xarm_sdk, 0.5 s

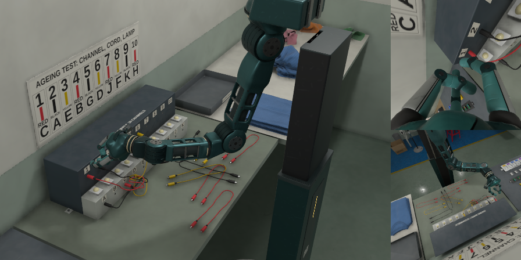R 509 324 1014, 75 22 -62, -66 18 -73, 27, tips 0 30 107, 16 9 152, -16 9 153. Base. Camera -469 1339 2009, 42 -73 -53, -86 -52 3
arm.set_servo_cartesian([508.8, 323.9, 1014.0, -130.2, 16.0, -86.9])
arm.set_gripper_position(157)
arm.move_thumb(0.0, 29.7, 106.6)
arm.move_index(15.7, 9.1, 152.2)
arm.move_middle(-15.6, 9.0, 152.6)
base.move(0.0, 0.0, 0.0)

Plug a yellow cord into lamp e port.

arm.set_servo_cartesian([509.0, 324.2, 1037.8, -130.2, 16.0, -87.0])
arm.set_gripper_position(154)
arm.move_thumb(0.0, 29.6, 106.7)
arm.move_index(15.8, 8.7, 152.2)
arm.move_middle(-15.1, 9.5, 152.6)
